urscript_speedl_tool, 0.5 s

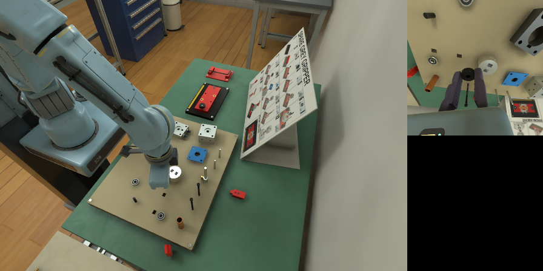R -116 539 312, 0 100 0, -6 0 100, 24. Base. Camera 602, -1 77 64, 100 2 0

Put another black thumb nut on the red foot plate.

speedl(in_tool([-0.086, 0.191, -0.006, 0.00, 0.00, -1.35]), a=5)
rq_move(255)
set_base([0.000, 0.000, 0.000])
